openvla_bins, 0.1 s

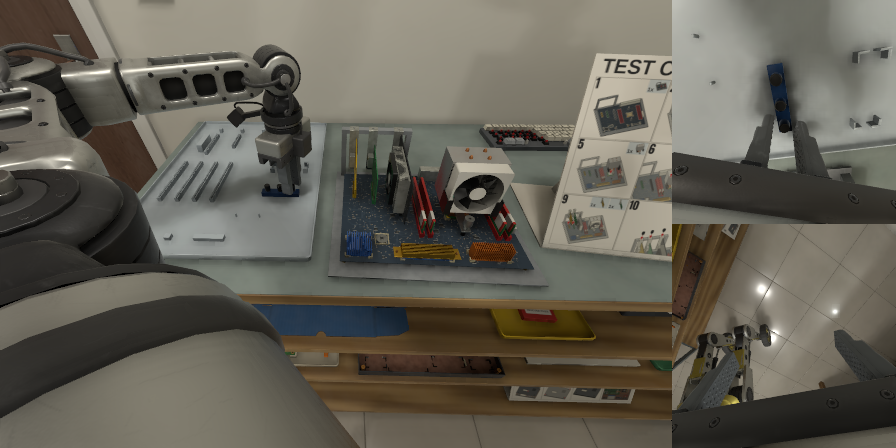R 515 211 -68, 0 71 70, 69 51 -52, 110. L -90 -82 568, 0 71 70, 40 -64 65, 24. Base. Head 46 45. Camera 374, 0 -71 -70

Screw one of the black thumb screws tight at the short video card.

128 128 128 128 128 128 255 128 129 128 128 128 128 55 128 128 128 128 128
